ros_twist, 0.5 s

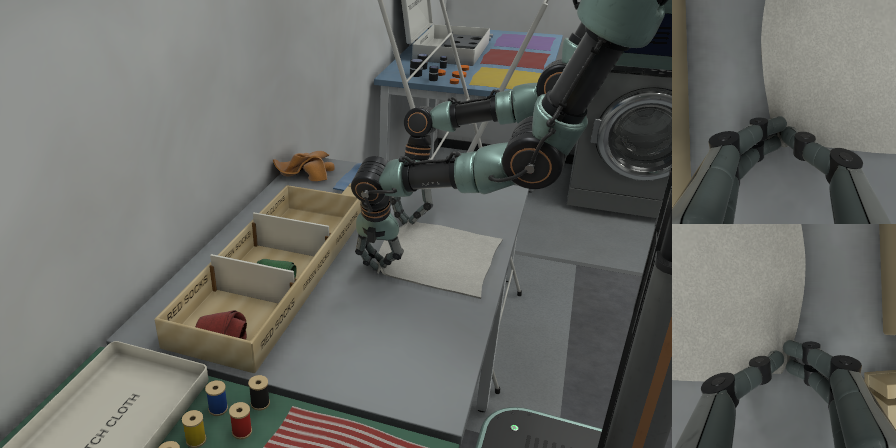R 470 -108 25, 0 27 -96, 100 0 0, 0, tips 0 -9 143, 12 7 145, -12 9 145. L 468 101 26, 0 -27 -96, -100 0 0, 0, tips 0 6 143, 12 -6 145, -12 -10 146. Base. Camera 89 1230 800, 34 -80 -50, -92 -39 -1

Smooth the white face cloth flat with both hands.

right_twist: {linear: {x: -0.015, y: 0.000, z: 0.045}, angular: {x: 0.09, y: -0.04, z: 0.00}}
right_gripper: {position: 0.000}
right_thumb: {thumb_x: 0.000, thumb_y: -0.001, thumb_z: 0.000}
right_index: {index_x: 0.000, index_y: 0.001, index_z: 0.002}
right_middle: {middle_x: 0.000, middle_y: 0.001, middle_z: 0.000}
left_twist: {linear: {x: -0.015, y: 0.002, z: 0.045}, angular: {x: -0.09, y: -0.05, z: 0.00}}
left_gripper: {position: 0.000}
left_thumb: {thumb_x: 0.000, thumb_y: 0.003, thumb_z: 0.002}
left_index: {index_x: 0.000, index_y: -0.003, index_z: 0.000}
left_middle: {middle_x: 0.000, middle_y: -0.004, middle_z: 0.002}
cmd_vel: {linear: {x: 0.000, y: 0.000}, angular: {z: 0.000}}
